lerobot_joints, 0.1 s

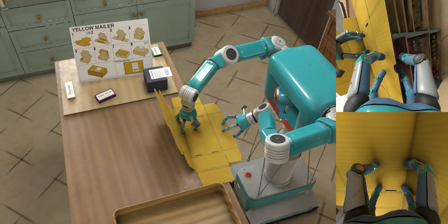R joints 110 16 -109 39 -52 80 -96, 601 -57 15, 1 0 -100, 69 -72 1, 69, tips 0 -42 123, 41 0 123, 0 40 123, -42 0 123. L joints 96 34 -92 132 -150 86 -27, 423 12 3, 75 -27 -61, -65 -52 -56, 44, tips 0 29 123, 28 0 123, 0 -29 123, -29 0 123. Torso joints 325. Base. Camera 985 1001 1329, -18 -66 -73, -96 28 -2
{"right_j1.pos": 109.8, "right_j2.pos": 15.8, "right_j3.pos": -109.2, "right_j4.pos": 38.7, "right_j5.pos": -52.2, "right_j6.pos": 79.5, "right_j7.pos": -96.1, "right_grip.pos": 54, "right_thumb_x.pos": 0.0, "right_thumb_y.pos": -41.8, "right_thumb_z.pos": 123.3, "right_index_x.pos": 40.8, "right_index_y.pos": 0.0, "right_index_z.pos": 123.0, "right_middle_x.pos": 0.0, "right_middle_y.pos": 40.2, "right_middle_z.pos": 123.0, "right_ring_x.pos": -42.3, "right_ring_y.pos": 0.0, "right_ring_z.pos": 122.9, "left_j1.pos": 95.8, "left_j2.pos": 33.7, "left_j3.pos": -91.9, "left_j4.pos": 131.7, "left_j5.pos": -149.8, "left_j6.pos": 85.8, "left_j7.pos": -26.6, "left_grip.pos": 35, "left_thumb_x.pos": 0.0, "left_thumb_y.pos": 28.8, "left_thumb_z.pos": 123.5, "left_index_x.pos": 28.5, "left_index_y.pos": 0.0, "left_index_z.pos": 123.2, "left_middle_x.pos": 0.0, "left_middle_y.pos": -28.7, "left_middle_z.pos": 123.2, "left_ring_x.pos": -28.6, "left_ring_y.pos": 0.0, "left_ring_z.pos": 123.3, "t1.pos": 324.7, "forward.pos": 0.0, "left.pos": 0.0, "turn_left.pos": 0.0}

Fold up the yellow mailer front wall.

{"right_j1.pos": 108.8, "right_j2.pos": 14.9, "right_j3.pos": -109.4, "right_j4.pos": 37.3, "right_j5.pos": -52.2, "right_j6.pos": 79.7, "right_j7.pos": -96.6, "right_grip.pos": 58, "right_thumb_x.pos": 0.0, "right_thumb_y.pos": -41.7, "right_thumb_z.pos": 123.4, "right_index_x.pos": 44.8, "right_index_y.pos": 0.0, "right_index_z.pos": 124.0, "right_middle_x.pos": 0.0, "right_middle_y.pos": 45.2, "right_middle_z.pos": 123.0, "right_ring_x.pos": -41.2, "right_ring_y.pos": 0.0, "right_ring_z.pos": 123.6, "left_j1.pos": 98.1, "left_j2.pos": 34.8, "left_j3.pos": -89.1, "left_j4.pos": 132.2, "left_j5.pos": -145.8, "left_j6.pos": 85.8, "left_j7.pos": -27.8, "left_grip.pos": 35, "left_thumb_x.pos": 0.0, "left_thumb_y.pos": 28.3, "left_thumb_z.pos": 123.9, "left_index_x.pos": 29.0, "left_index_y.pos": 0.0, "left_index_z.pos": 123.7, "left_middle_x.pos": 0.0, "left_middle_y.pos": -29.0, "left_middle_z.pos": 123.3, "left_ring_x.pos": -29.0, "left_ring_y.pos": 0.0, "left_ring_z.pos": 123.4, "t1.pos": 324.1, "forward.pos": 0.0, "left.pos": 0.0, "turn_left.pos": 0.0}
